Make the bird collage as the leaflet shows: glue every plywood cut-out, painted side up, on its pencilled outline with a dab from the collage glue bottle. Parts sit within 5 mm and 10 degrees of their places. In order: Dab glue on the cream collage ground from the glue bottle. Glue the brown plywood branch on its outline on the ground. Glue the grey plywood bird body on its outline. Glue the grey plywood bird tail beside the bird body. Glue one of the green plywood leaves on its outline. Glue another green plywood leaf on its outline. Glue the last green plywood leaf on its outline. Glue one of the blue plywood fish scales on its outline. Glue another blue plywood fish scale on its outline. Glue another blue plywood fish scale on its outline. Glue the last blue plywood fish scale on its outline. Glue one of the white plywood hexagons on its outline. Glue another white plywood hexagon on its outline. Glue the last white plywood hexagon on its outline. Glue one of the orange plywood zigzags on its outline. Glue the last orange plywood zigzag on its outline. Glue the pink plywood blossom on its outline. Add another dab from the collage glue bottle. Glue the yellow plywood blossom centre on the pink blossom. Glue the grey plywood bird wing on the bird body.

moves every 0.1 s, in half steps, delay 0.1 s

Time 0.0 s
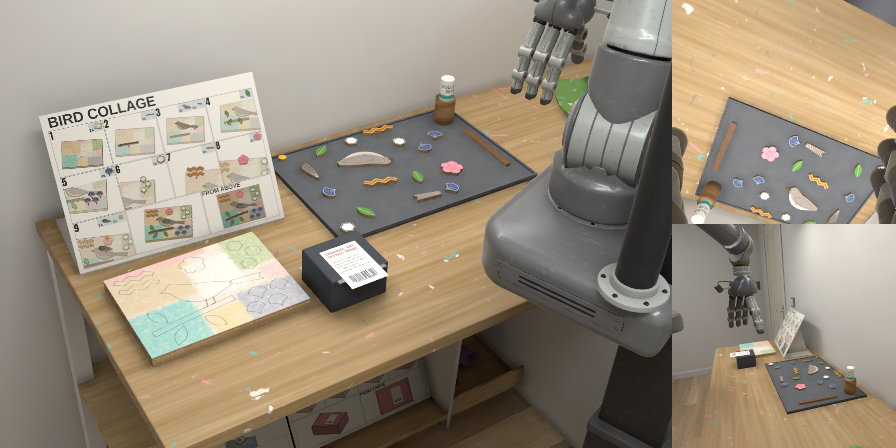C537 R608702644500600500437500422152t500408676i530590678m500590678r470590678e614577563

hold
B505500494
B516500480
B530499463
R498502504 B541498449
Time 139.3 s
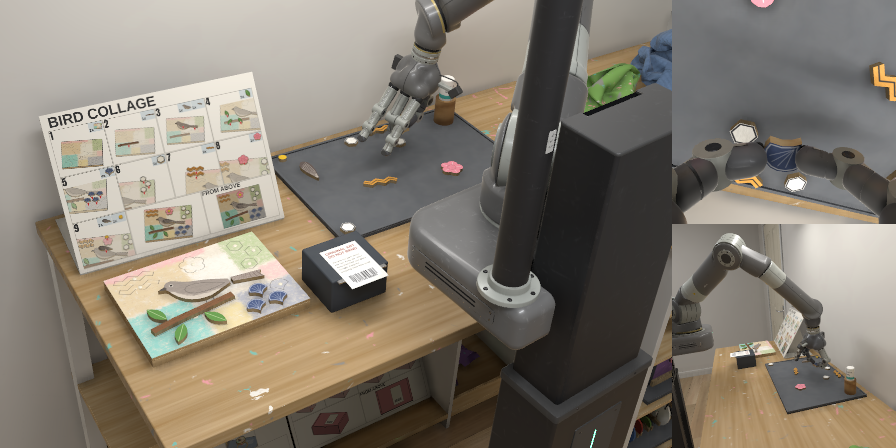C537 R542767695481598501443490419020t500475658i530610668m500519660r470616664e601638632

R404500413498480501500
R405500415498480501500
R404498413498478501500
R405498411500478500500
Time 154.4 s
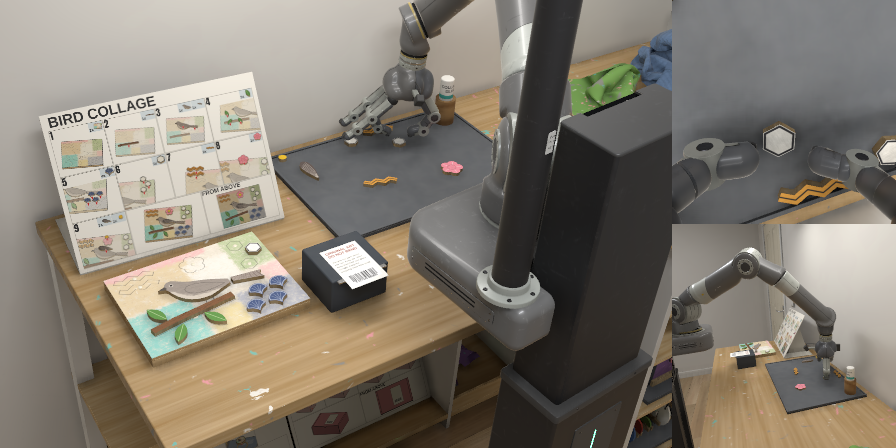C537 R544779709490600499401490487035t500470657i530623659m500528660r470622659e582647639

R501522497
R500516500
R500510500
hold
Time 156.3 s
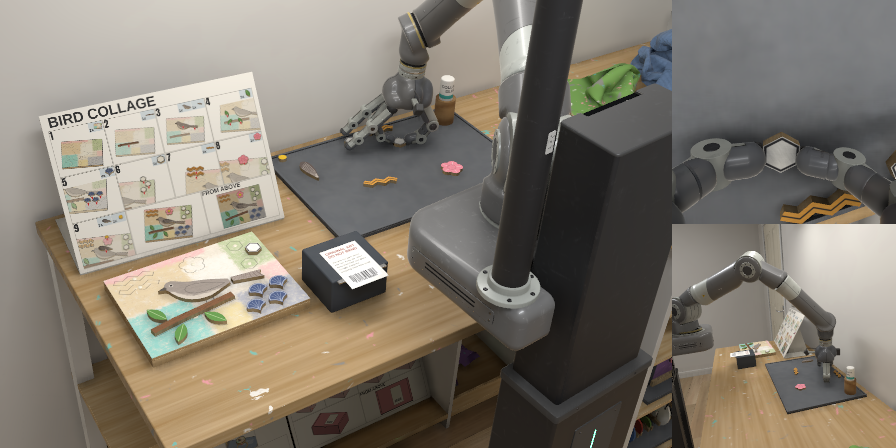C537 R544783709490600499401490487021t500474657i530618663m500519659r470619662e581650641

R496462493500510500500t500503499i500496503r500492506
R493454485500522500500i500494504r500492505
R483460466500532500500
R473472444500540500500
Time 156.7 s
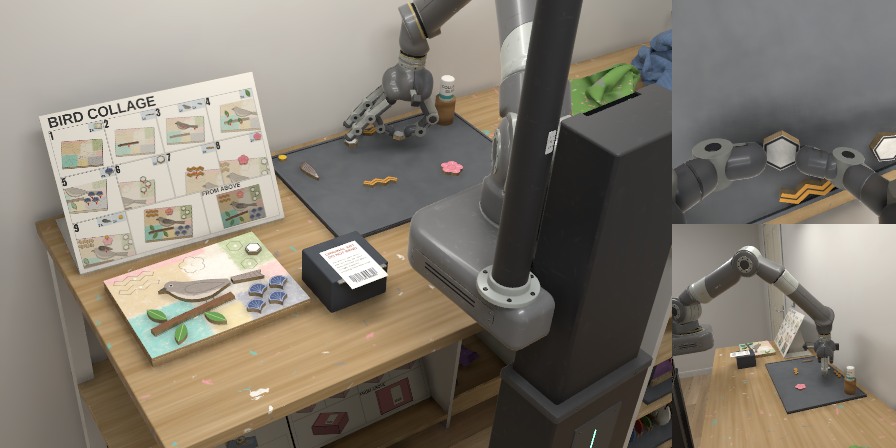C537 R543776707490600500401490496020t500475657i530613667m500519660r470610669e581644638

R464484426499546498500i500497502m500496498r500498501
R458494413497552499500i500497502
R451500401498558501500
R448500393500562500500
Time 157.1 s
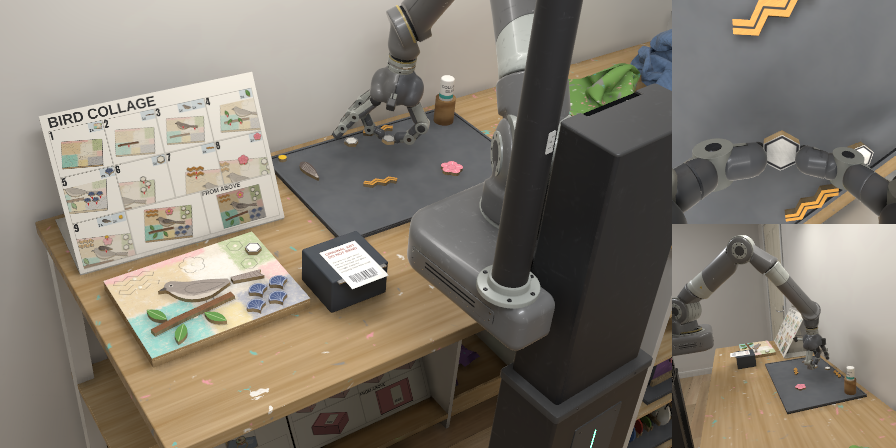C537 R535772692491600503405490531020t500475657i530608670m500519660r470606671e573631629

R446498393499564498500
R444498394499566498500
R445500400499562498500
R446500409500556500500
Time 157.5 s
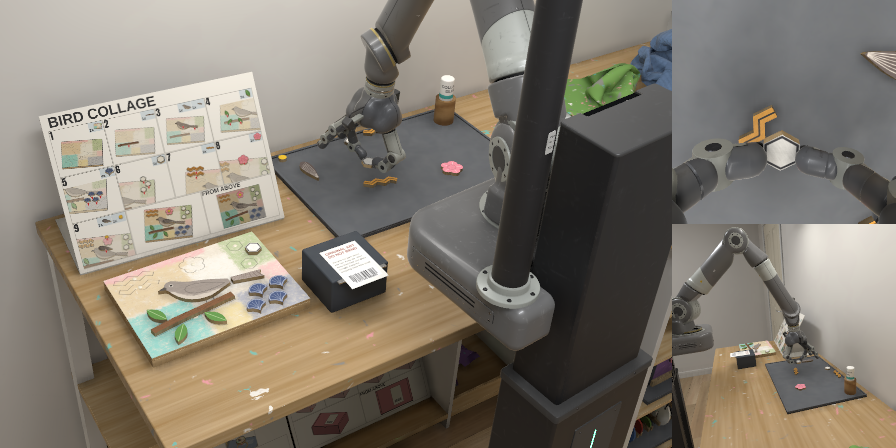C537 R523772668493600507432490573020t500475657i530607670m500519660r470605671e556621616

R448500415500554500500
R447500418497552499500
R445500419499552498500
R443500420499552498500
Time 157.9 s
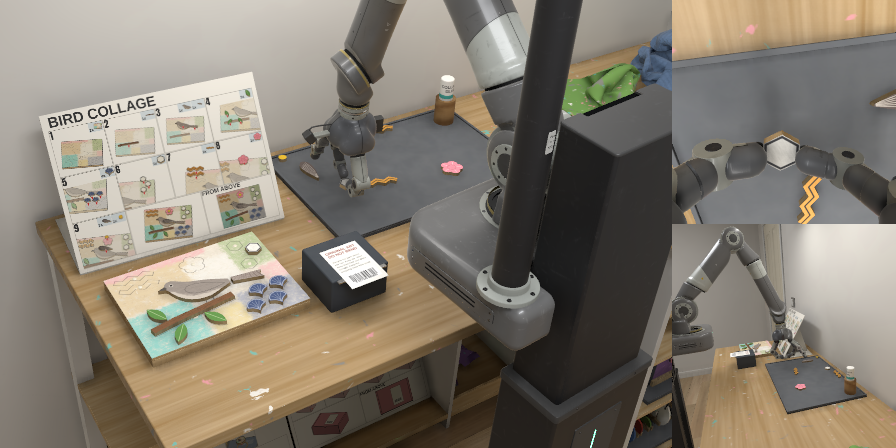C537 R511771648497600509469490595020t500475657i530607670m500519660r470605671e540617601

R440500422500552500500
R440500422500552500500
R437500421500554500500
R432500420500556500500
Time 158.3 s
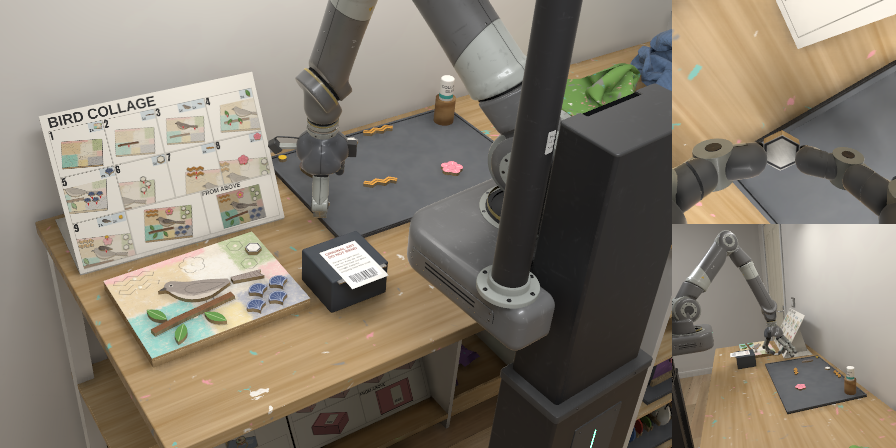C537 R499771630501600509510491599020t500475657i530607670m500519660r470605671e526617584

R426502419499558498500
R425500417500560500500
R426500419500558500500
R432500424500552500500
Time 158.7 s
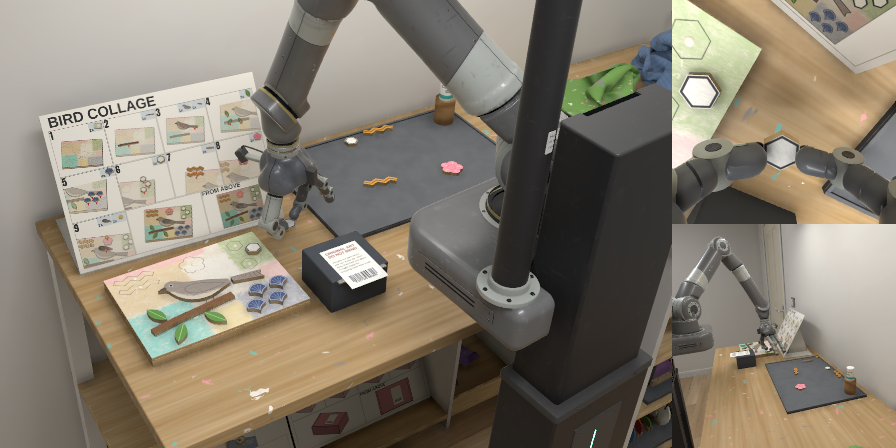C537 R483772612505600508554491584020t500475657i530607670m500519660r470605671e514620565

R442504437500544500500
R455510450500538500500
R469518465500528500500
R481520481500518500500
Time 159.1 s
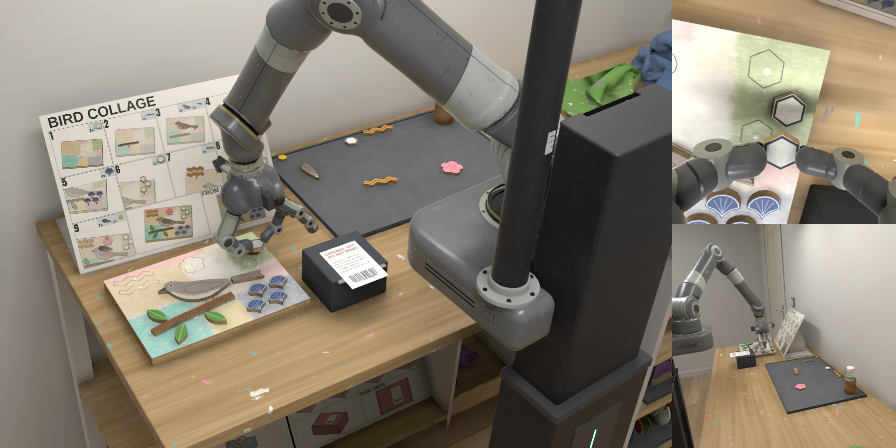C537 R470773597508600506580490559020t500475657i530607670m500519660r470605671e508626550

R493512493498510501500
hold
hold
R500500500
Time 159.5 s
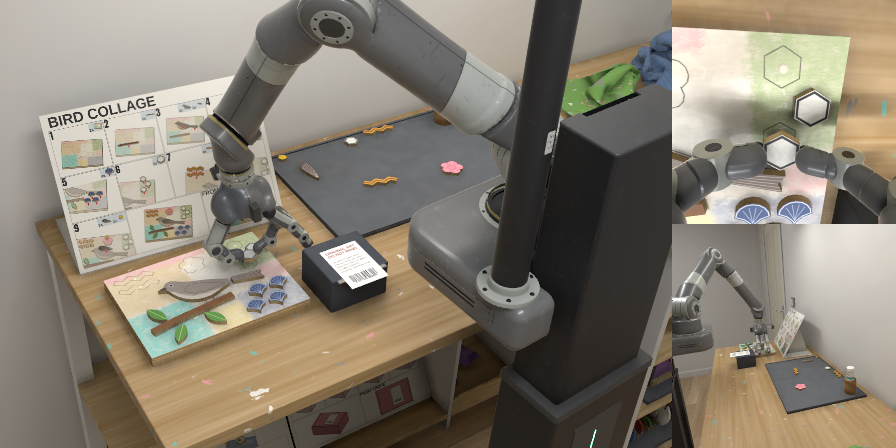C537 R467775595508600504585491551020t500475657i530607670m500519660r470605671e505629548

R499504498
R500512500502496499500
R501518502503492501500
R500516500
